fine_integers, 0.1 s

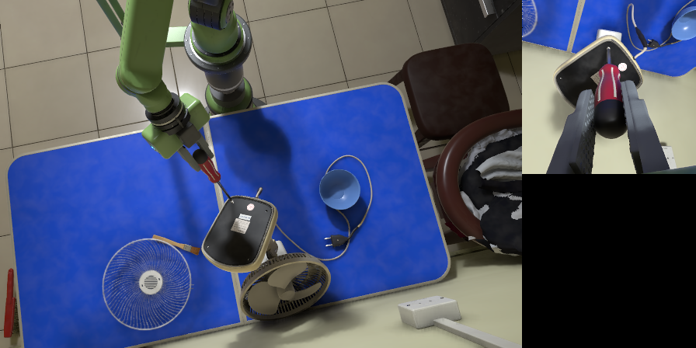R 344 -20 388, 41 30 -86, -70 71 -9, 24. Camera 525 87 1193, -19 1 -98, 4 100 0
34416,-1965,38822,-10168,24069,1652,2410

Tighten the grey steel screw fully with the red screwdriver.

34526,-2098,38873,-16339,20328,-105,0
